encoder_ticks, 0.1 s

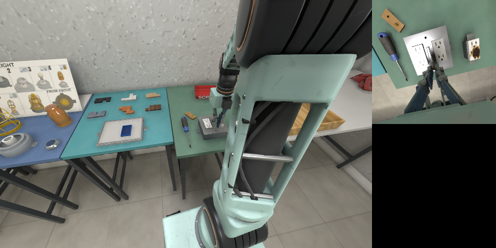R joints 0 8 -24 116 4 56 -20, 393 -146 92, 0 0 -100, -9 -100 0, 8. Torso joints 261. Base. Camera -2 114 549, 68 -18 -71, -26 -97 0
2045,2142,1777,3369,2090,2689,1819,8,261,0,0,2048

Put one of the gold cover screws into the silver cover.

2044,2138,1777,3378,2088,2684,1820,0,261,0,0,2048
